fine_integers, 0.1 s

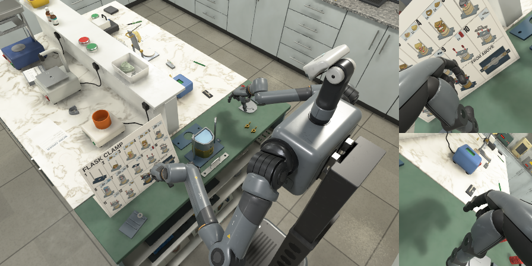R 563 -273 982, 1 0 -100, 100 3 1, 62, tips 17 -7 124, 28 99 125, 6 44 75, -13 40 67. L 450 348 1035, 1 0 -100, -100 -2 -1, 27, tips 17 -17 108, 27 -76 109, 6 -44 75, -13 -40 67. Base. Camera -144 700 2180, 46 -44 -78, -69 -72 0
56342,-27321,98177,21785,22458,115,6187,1672,-681,12373,2840,9941,12462,560,4372,7475,-1309,4009,6650,45019,34787,103491,-22348,22003,-67,2663,1743,-1668,10773,2663,-7572,10859,560,-4390,7466,-1311,-4025,6667,0,0,0

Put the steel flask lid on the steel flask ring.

55385,-32080,96364,21794,22439,111,6189,1660,-677,12374,2801,9949,12459,560,4389,7548,-1301,4009,6640,45038,34812,103489,-22349,22000,-63,2693,1750,-1641,10780,2661,-7579,10854,560,-4474,7488,-1312,-4023,6714,-1,-2,-2
